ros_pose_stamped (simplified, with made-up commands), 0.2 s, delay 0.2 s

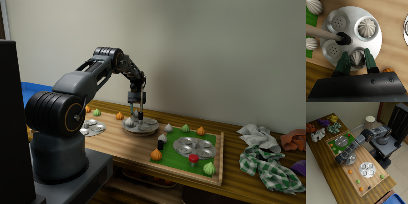R 581 -11 90, -46 -21 -86, -42 91 -1, 36. Base. Camera -344 -404 466, 91 30 -30, 33 -94 7
pose: {position: {x: 0.5811, y: -0.0106, z: 0.0895}, orientation: {x: 0.204, y: -0.943, z: 0.058, w: 0.255}}
gripper: {position: 0.0364}
base: {forward: 0.0000, left: 0.0000, turn_left: 0.000}

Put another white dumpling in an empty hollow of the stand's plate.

pose: {position: {x: 0.5809, y: -0.0102, z: 0.0823}, orientation: {x: 0.205, y: -0.944, z: 0.058, w: 0.254}}
gripper: {position: 0.0355}
